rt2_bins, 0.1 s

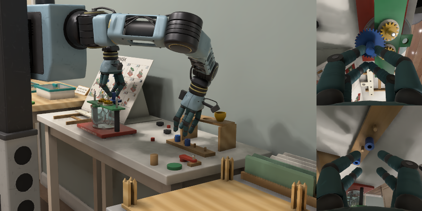R 386 -299 69, -11 32 -94, -95 -31 0, 29, tips 19 -23 131, 19 23 131, -19 22 131, -19 -22 131. L 399 99 147, 1 -1 -100, -97 25 -1, 10, tips 18 14 130, 19 -12 131, -19 -6 130, -19 4 131. Base. Camera -755 -1329 430, 69 70 -18, 71 -70 0

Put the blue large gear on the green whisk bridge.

0 127 128 122 128 128 128 189 128 128 128 128 128 128 128 128 128 128 128 128 128 128 128 128 128 128 255 128 130 129 128 126 129 128 127 130 128 129 129 128 128 128
